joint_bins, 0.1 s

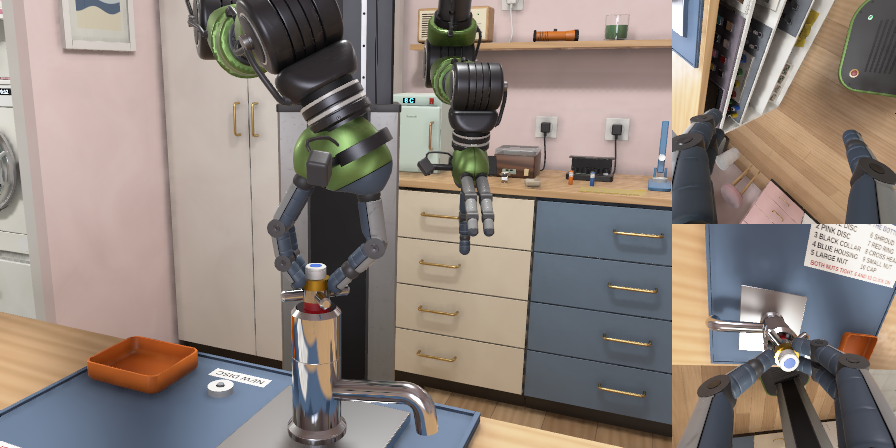R joints -19 39 53 26 -79 116, 663 5 186, -3 -19 -98, -15 -97 20, 17, tips 0 -17 145, 12 17 146, -12 18 146. L joints 0 -39 129 0 -104 0, 254 221 121, 44 0 -90, -90 0 -44, 126, tips 0 75 145, 12 -74 147, -12 -74 147. Torso joints 816. Base. Camera 1268 41 375, -97 -3 -22, -3 100 0

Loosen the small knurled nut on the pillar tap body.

128 132 120 127 110 89 4 128 128 128 128 128 128 128 128 128 128 128 128 128 128 128 255 128 128 128 128 128 128 128 128 128 128 128 128 128
